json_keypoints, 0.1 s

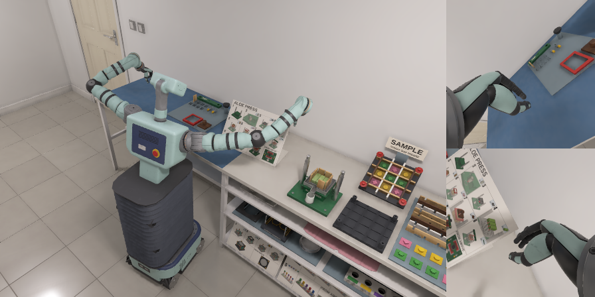R 504 -613 305, 2 1 -100, 94 34 2, 18, tips 13 24 104, 20 54 105, 5 55 105. L 455 398 314, 0 0 -100, -100 9 0, 1, tips 13 -29 104, 13 -49 105, 6 -37 62. Base. Camera -988 -979 1240, 70 38 -61, 50 -87 3
{"right": {"points": [502.0, -614.6, 424.7, 486.5, -619.5, 304.3, 522.4, -606.6, 305.2], "thumb": [12.8, 23.9, 104.5], "index": [20.1, 54.5, 105.2], "middle": [5.1, 54.9, 105.1]}, "left": {"points": [455.4, 398.0, 433.6, 444.7, 399.1, 313.6, 465.7, 397.2, 313.6], "thumb": [12.7, -29.3, 104.2], "index": [13.4, -49.2, 105.2], "middle": [5.5, -36.8, 62.2]}, "base": [0.0, 0.0, 0.000]}

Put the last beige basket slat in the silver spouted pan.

{"right": {"points": [500.7, -613.7, 425.7, 485.5, -618.8, 305.2, 521.0, -606.0, 306.2], "thumb": [13.0, 23.7, 104.5], "index": [20.1, 54.2, 105.1], "middle": [5.1, 55.0, 105.0]}, "left": {"points": [454.1, 398.6, 433.8, 443.6, 399.8, 313.8, 464.5, 397.9, 313.8], "thumb": [12.8, -29.3, 104.2], "index": [13.0, -48.8, 105.2], "middle": [5.5, -36.8, 62.3]}, "base": [-4.6, 46.2, 0.111]}
